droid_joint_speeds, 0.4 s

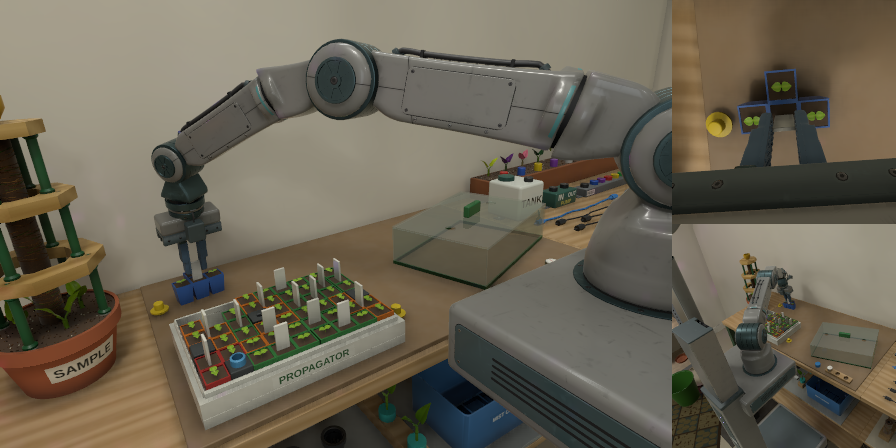R joints -34 71 3 43 -11 56 34, 679 408 860, 19 1 -98, 11 -99 1, 20. Torso joints 557. Camera -148 527 1206, 83 -45 -34, -50 -86 -7

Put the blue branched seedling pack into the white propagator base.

[0.01, -0.08, 0.02, 0.08, -0.01, 0.00, -0.08, 0.84, 0.000]
